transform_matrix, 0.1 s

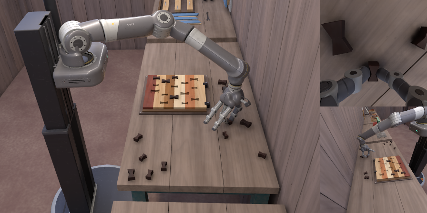R 741 -38 29, -7 -4 -100, -84 -54 8, 10, tips 0 -18 176, 30 125 157, 0 15 178, -30 125 157. Base. Camera 419 -1309 1077, -1 80 -60, 100 -2 -4
matrix: 0.537 -0.841 -0.067 0.741 -0.844 -0.536 -0.039 -0.038 -0.003 0.077 -0.997 0.029; gripper: 0.010; thumb: 0.000 -0.018 0.176; index: 0.030 0.125 0.157; middle: 0.000 0.015 0.178; ring: -0.030 0.125 0.157
base: 0.000 0.000 0.000

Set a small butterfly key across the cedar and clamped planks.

matrix: 0.537 -0.841 -0.067 0.740 -0.844 -0.536 -0.039 -0.039 -0.003 0.077 -0.997 0.029; gripper: 0.000; thumb: 0.000 -0.016 0.176; index: 0.030 0.124 0.157; middle: 0.000 0.010 0.178
